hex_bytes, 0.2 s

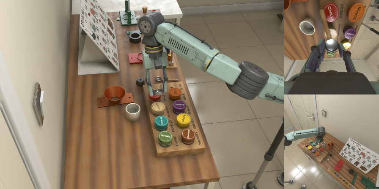R 66 807 869, 12 96 -25, 99 -8 15, 40. Base. Camera 1817, 1 70 72, 100 -1 0

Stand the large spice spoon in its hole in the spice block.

8468337B58DA6A4B1BBCC800800800
